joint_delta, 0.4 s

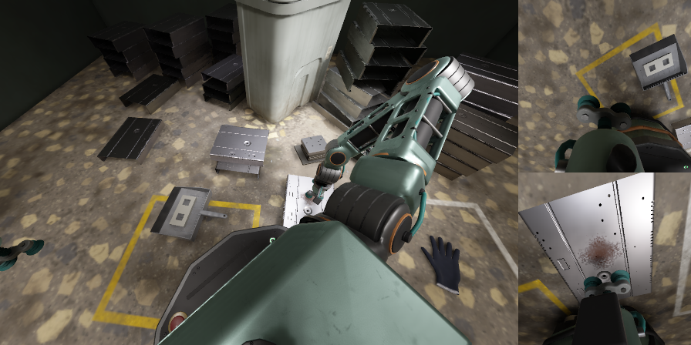R joints 147 72 -27 133 31 23 -9, 215 -451 114, 0 -1 -100, -76 -65 0, 40. L joints 149 33 25 114 51 -33 -25, 481 320 395, 0 0 -100, 0 -100 0, 40. Torso joints 23. Camera 105 -45 812, 43 -35 -83, -63 -78 0

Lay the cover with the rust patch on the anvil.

R427594580462543540462500 L500500500500500500500500
